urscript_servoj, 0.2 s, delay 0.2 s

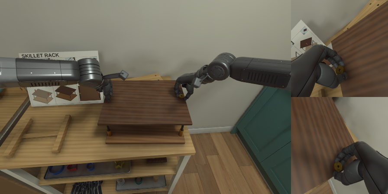R joints 104 45 -114 95 93 -39 9, 538 -165 691, 0 0 -100, 76 65 0, 18, tips 13 30 124, 24 64 126, 7 62 125, -10 41 60, -21 40 55. L joints 107 38 -116 104 60 -62 82, 535 168 691, -1 1 -100, -100 -10 0, 16, tips 18 -32 124, 24 -62 124, 5 -64 125, -10 -40 62, -21 -40 56. Torso joints 371. Base. Head 0 44. Camera 76 -1 1127, 72 0 -69, 0 -100 0
servoj([1.8109, 0.7873, -1.9897, 1.6507, 1.6275, -0.6725, 0.1486]) # right
rq_move(208) # right
set_thumb([0.013, 0.030, 0.124]) # right
set_index([0.024, 0.064, 0.126]) # right
set_middle([0.007, 0.062, 0.125]) # right
set_ring([-0.010, 0.041, 0.060]) # right
set_little([-0.021, 0.040, 0.055]) # right
servoj([1.8601, 0.6699, -2.0319, 1.8072, 1.0539, -1.0788, 1.4320]) # left
rq_move(214) # left
set_thumb([0.018, -0.032, 0.124]) # left
set_index([0.024, -0.062, 0.124]) # left
set_middle([0.005, -0.064, 0.125]) # left
set_ring([-0.010, -0.040, 0.062]) # left
set_little([-0.021, -0.040, 0.056]) # left
set_torso([0.371])
set_base([0.000, 0.000, 0.0000])
set_head([0.0021, 0.7609])

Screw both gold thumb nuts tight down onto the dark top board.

servoj([1.8370, 0.7203, -2.0064, 1.7852, 1.1040, -0.9277, 1.1561]) # right
rq_move(246) # right
set_thumb([0.018, 0.041, 0.121]) # right
set_index([0.023, 0.057, 0.124]) # right
set_middle([0.006, 0.060, 0.124]) # right
set_ring([-0.010, 0.042, 0.057]) # right
set_little([-0.021, 0.041, 0.052]) # right
servoj([1.8491, 0.7867, -2.0355, 1.7305, 1.3702, -0.7009, 0.5874]) # left
rq_move(251) # left
set_thumb([0.015, -0.051, 0.117]) # left
set_index([0.022, -0.055, 0.122]) # left
set_middle([0.006, -0.052, 0.121]) # left
set_ring([-0.010, -0.041, 0.058]) # left
set_little([-0.021, -0.041, 0.053]) # left
set_base([0.000, 0.000, 0.0003])
